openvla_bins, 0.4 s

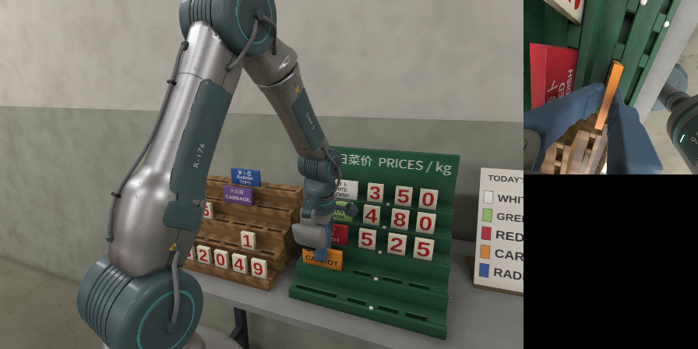R 149 201 848, 8 91 40, -43 40 -81, 11. Base. Camera 593, -6 -94 -35

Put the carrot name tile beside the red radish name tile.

128 128 128 128 128 128 73 128 128 128
